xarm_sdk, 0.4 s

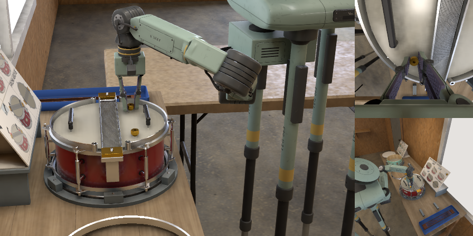R 558 22 997, 0 0 -100, 99 -12 0, 20. Base. Camera 826 1581 1658, -23 -88 -41, -97 25 1
arm.set_servo_cartesian([558.0, 22.2, 997.0, 179.9, -0.1, 83.1])
arm.set_gripper_position(139)
base.move(0.0, 0.0, 0.0)

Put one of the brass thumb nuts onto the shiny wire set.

arm.set_servo_cartesian([564.2, 9.0, 1025.2, 179.9, -0.1, 83.1])
arm.set_gripper_position(88)
